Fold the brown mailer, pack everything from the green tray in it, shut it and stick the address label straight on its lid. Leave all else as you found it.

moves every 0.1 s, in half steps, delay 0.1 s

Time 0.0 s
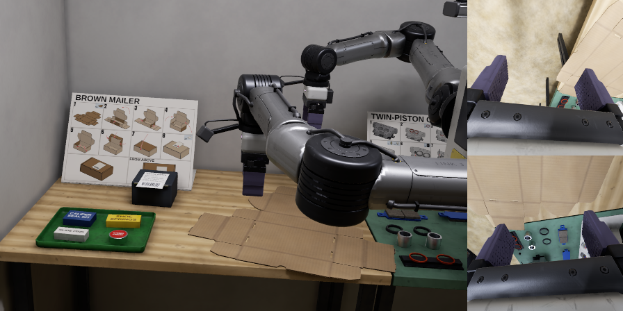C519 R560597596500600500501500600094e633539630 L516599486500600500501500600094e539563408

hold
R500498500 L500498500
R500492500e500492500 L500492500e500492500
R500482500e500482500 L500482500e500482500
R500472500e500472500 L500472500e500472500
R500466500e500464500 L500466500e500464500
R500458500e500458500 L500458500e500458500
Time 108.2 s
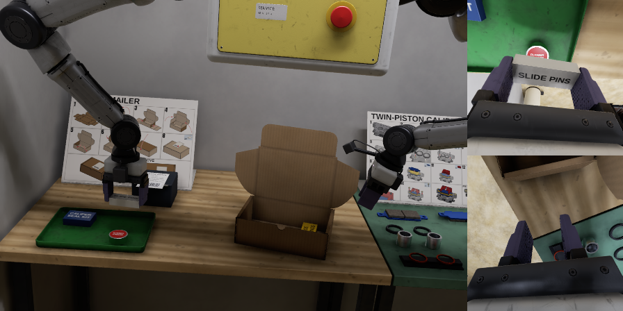C519 R591631544468594509527500596040e665555494 L440642549500600500599500486079e393530533

L613500523500506500500e549554544
L612500521500506500500e555554547
L612498521500506500500e560552547
L612498521499506498500e565552544
L610498522499506498500e570550544
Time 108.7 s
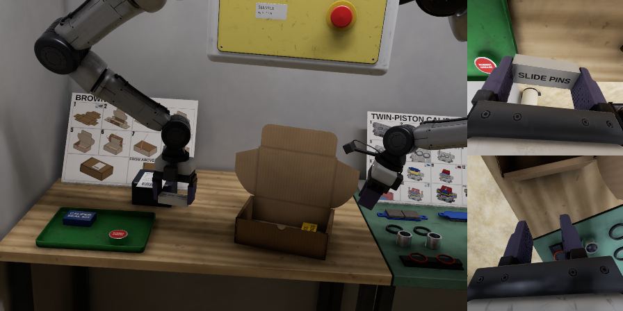C519 R591631544468594509527500596040e664555494 L473641555500600500598500480079e406545544

L612500521500506500500e576550543
L612500519502506499500e581546540
L614498509502504499500
L611498499500502500500
L611500483
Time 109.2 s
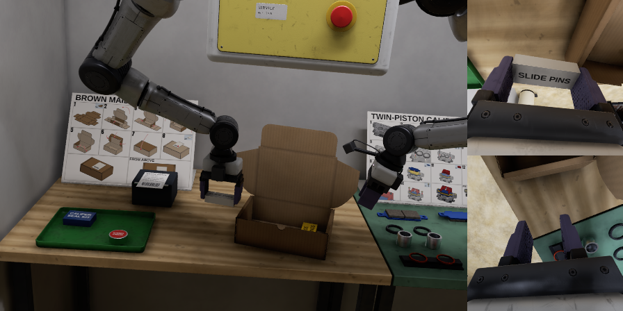C519 R591631544468594509527500596040e665555494 L503641559500600500597500475079e427558555

L611502474e594542513
L609500470e596538509
L609500470e598534504
L608500469e598532497
L606504470e600530491
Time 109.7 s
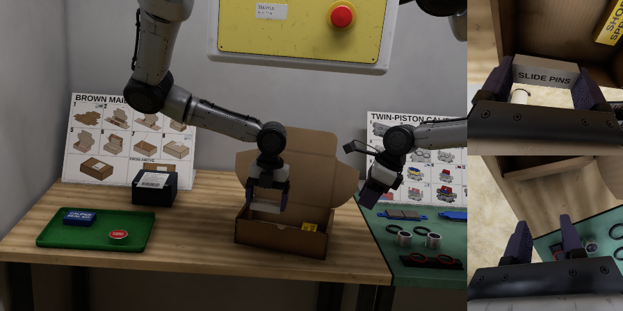C519 R591631544468594509527500596040e664555494 L533642552500600500597500475079e452569558

L599522476e599528485
L584538484e589522479
L550528491
L516510496
hold
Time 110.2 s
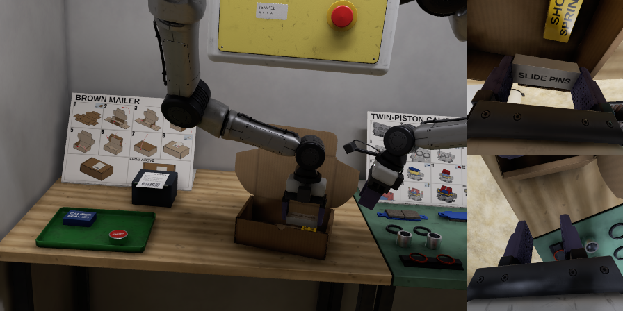C519 R591631544468594509527500596040e664555494 L553647547500600500597500475079e476575554

hold
L500542500
L498582501
L497582499
L498558501502500499508
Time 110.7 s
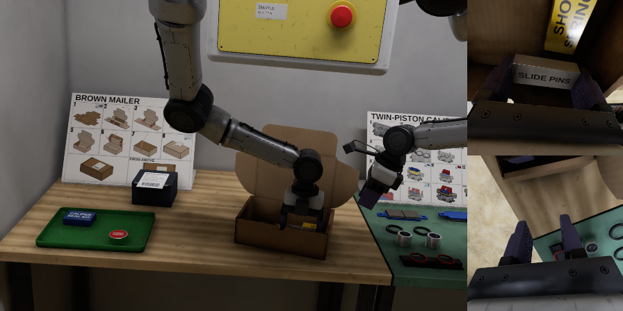C519 R591631544468594509527500596040e664555494 L553659547500600500597500475079e478577551

L499530503
L497510499500500500500
L500500500
Le502496508
hold
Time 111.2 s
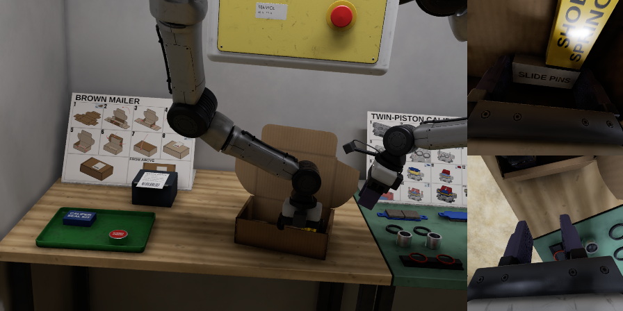C519 R591631544468594509527500596040e664555494 L552664548500600500597500475087e480579547

hold
hold
L499456498
L498410496
L489392501e459476538
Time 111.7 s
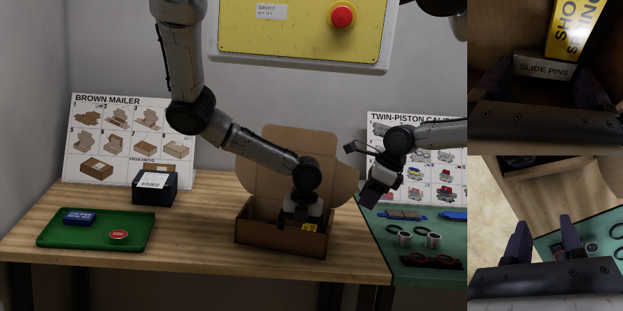C519 R591631544468594509527500596040e665555494 L553658547500600500597500475087e479578549

L478402505e457474539
L449434519
L418468533
L399492541
L398500542e406468512
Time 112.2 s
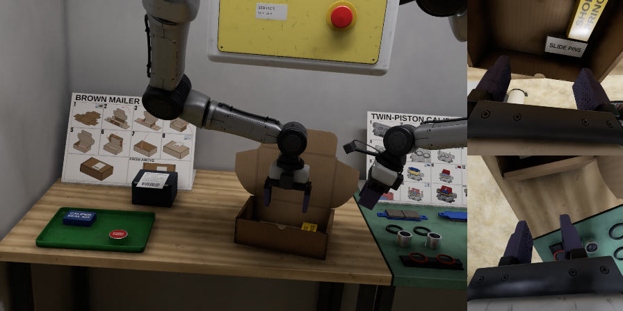C519 R591631544468594509527500596040e665555494 L539640552500600500597500475087e463572558

L399502541e410464510
L398502542e413462504
L397504537e416462496
L398504535500500500507e418460492
L397502529500498500500e420460487
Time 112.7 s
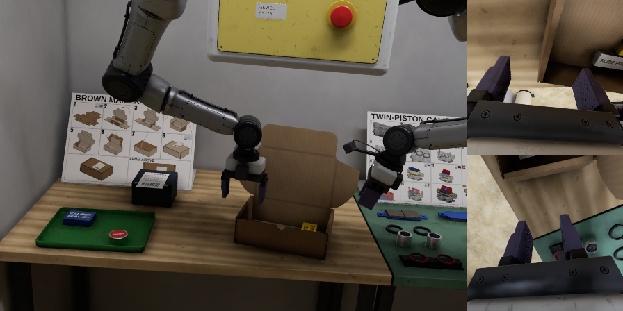C519 R591631544468594509527500596040e665555494 L512641563500600500597500475087e439563559

L392502520500496500500e419460480
L391502509500496500500e422458474
L392502502500496500500
L393500496500494500500
L391500493501494502500
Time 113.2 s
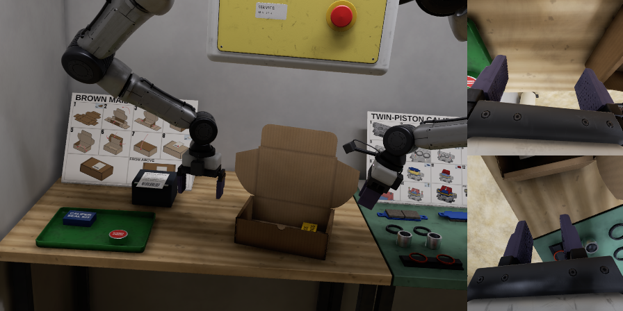C519 R591631544468594509527500596040e664555494 L483641566501600500598499478094e418551553

L391500493501494502500
L392502495500494500500
L392502495500494500500e449450469
L391502493498492501500e454450470
L392500495500492500500e460452467
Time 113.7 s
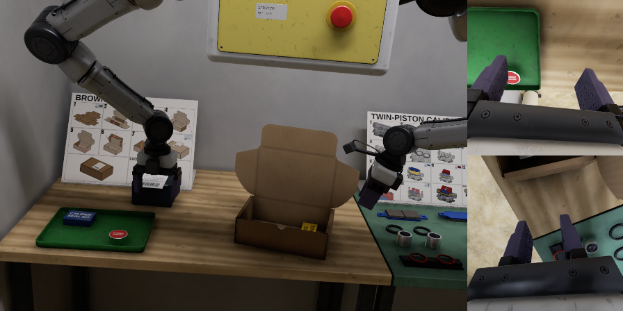C519 R591631544468594509527500596040e665555494 L454641565500600500599500484094e402539543

L392500495500494500500
L390500494500494500500
L390502494500494500500
L391506493500494500500
L394512494
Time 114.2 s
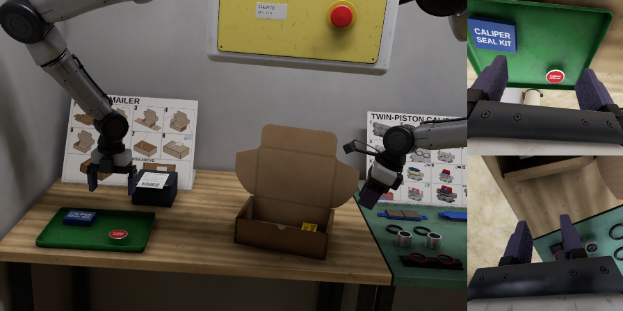C519 R591631544468594509527500596040e664555494 L425642563501600500599499490094e392527534

L397526495500496500500
L407536496
L444526498
L481510499
hold
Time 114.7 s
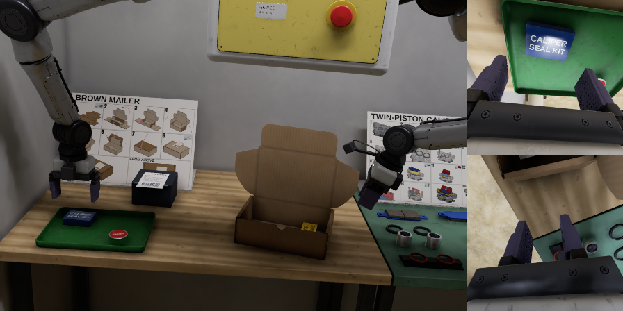C519 R591631544468594509527500596040e664555494 L403648562501600500600499492094e391526532

hold
L504538500
L506574499e534560529
L508582498
L503562501
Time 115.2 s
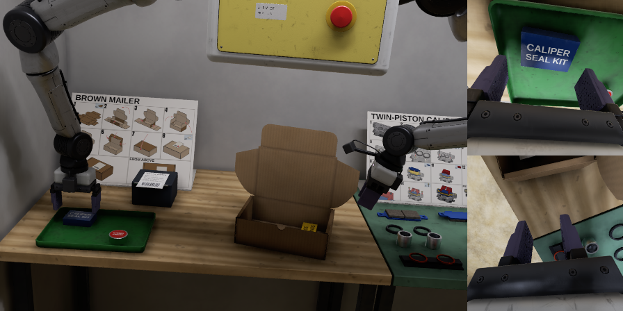C519 R591631544468594509527500596040e664555494 L404658562501600500600499492094e394533535

L498534501
L500512500
hold
L500500500501500502477
hold
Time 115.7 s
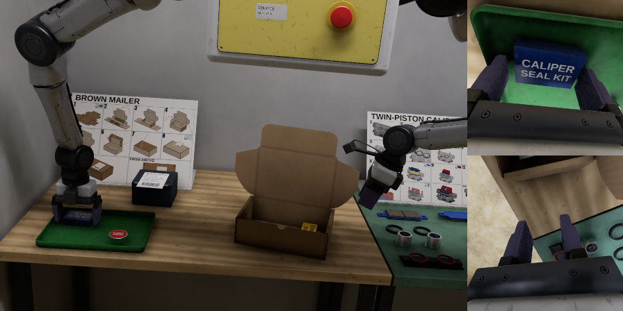C519 R591631544468594509527500596040e665555494 L404664562501600500600499492094e399540537

hold
hold
hold
hold
hold
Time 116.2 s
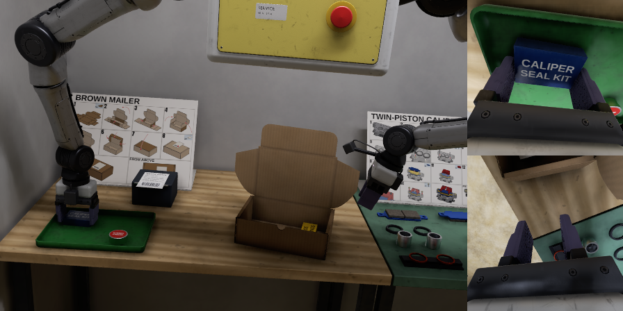C519 R591631544468594509527500596040e665555494 L404664562500600501600500492075e399540537

hold
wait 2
L500456500
L507412501
L520398503
L549412503499502498500
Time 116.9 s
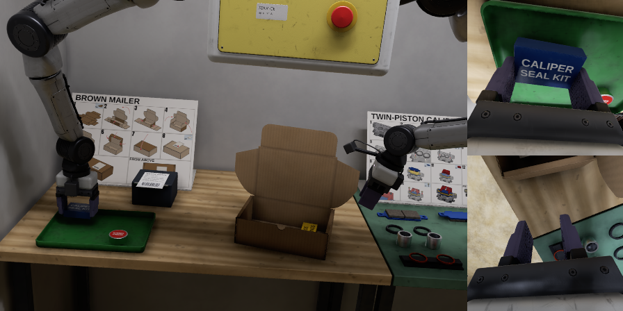C519 R591631544468594509527500596040e665555494 L405655562500600501600500492073e394533535

L580442504499504498500
L597470507500506500500
L608488505500506500500
L610496506500506500500e522530529
L608500505500506500500
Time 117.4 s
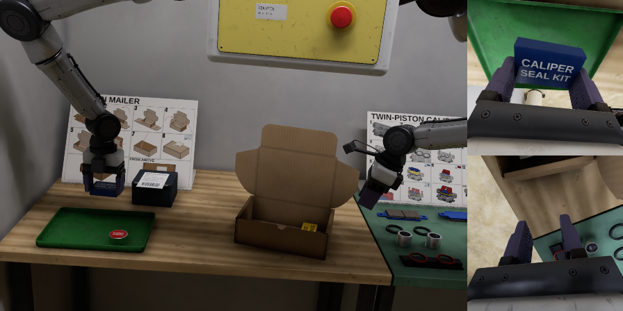C519 R591631544468594509527500596040e665555494 L426642563500600501599500488073e392527534

L609500507499506498500
L608500505499506498500
L609498507500506500500
L609498507500506500500e546544539
L606500506500506500500e551544540
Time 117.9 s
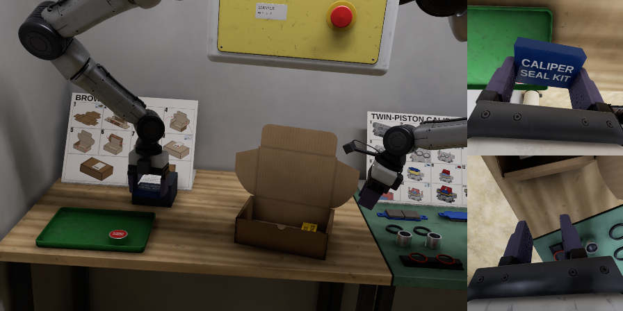C519 R591631544468594509527500596040e664555494 L455641565500600500599500483073e400538542

L606498506500506500500e556546540
L608498505500504500500e561548537
L608500505500506500500e567546536
L607500508500506500500e572544536
L606500506500506500500e575542534
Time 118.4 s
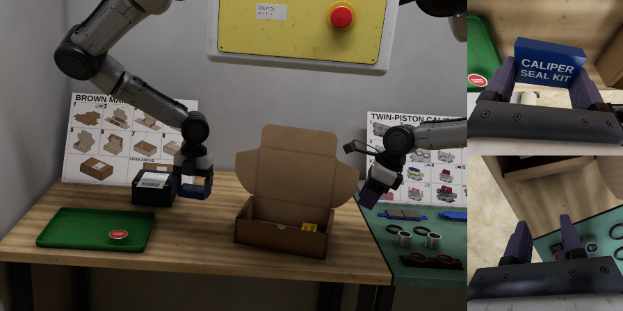C519 R591631544468594509527500596040e665555494 L484641566500600500597500478073e416550552

L607498504e581540531
L607500501500502500500e585536527
L609500500499502498500e588536523
L608500498e590534519
L606504497e593532516
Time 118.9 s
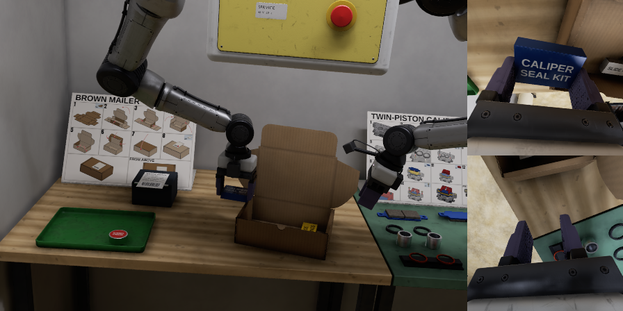C519 R591631544468594509527500596040e664555494 L512641567500600500597500474073e438561560

L596524500e592530507
L581540502
L547530499
hold
hold
